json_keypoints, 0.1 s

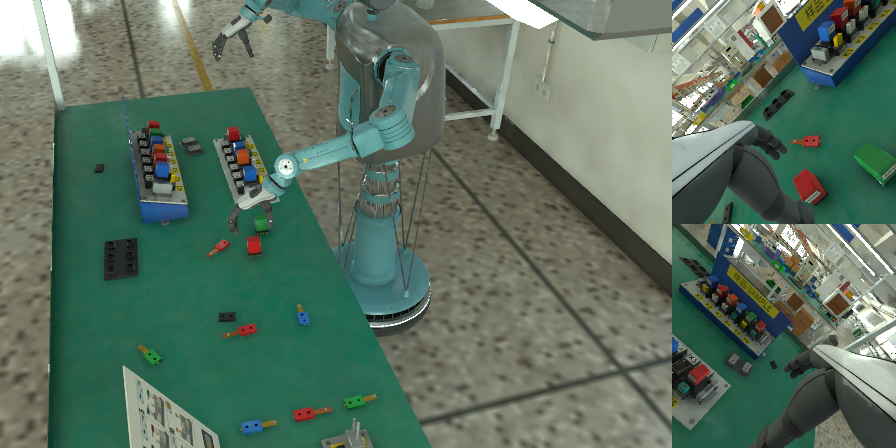R 441 -320 1077, 0 0 -100, 100 0 0, 96, tips 15 -11 123, 21 104 124, 4 105 125. L 539 404 886, 0 0 -100, -100 9 0, 77, tips 15 0 124, 21 -92 126, 4 -93 125. Base. Camera 806 1888 1993, -26 -76 -59, -95 30 3
{"right": {"points": [441.4, -319.9, 1196.6, 383.4, -320.0, 1076.6, 499.4, -320.0, 1076.6], "thumb": [15.3, -10.9, 123.4], "index": [21.3, 104.2, 124.3], "middle": [4.0, 105.2, 125.2]}, "left": {"points": [539.6, 404.2, 1005.7, 491.0, 408.3, 885.8, 587.9, 399.2, 885.7], "thumb": [14.6, -0.2, 124.3], "index": [21.3, -92.3, 125.5], "middle": [3.7, -92.9, 125.2]}, "base": [0.0, 0.0, 0.000]}

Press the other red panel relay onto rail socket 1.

{"right": {"points": [441.6, -320.1, 1196.0, 383.5, -320.2, 1076.1, 499.5, -320.3, 1076.0], "thumb": [14.7, -11.6, 123.2], "middle": [4.1, 105.8, 125.1]}, "left": {"points": [540.1, 403.2, 1005.6, 491.5, 407.5, 885.7, 588.5, 398.3, 885.6], "thumb": [14.7, -0.3, 124.3], "index": [21.3, -92.5, 125.5], "middle": [3.7, -93.1, 125.2]}, "base": [0.1, 0.0, 0.000]}
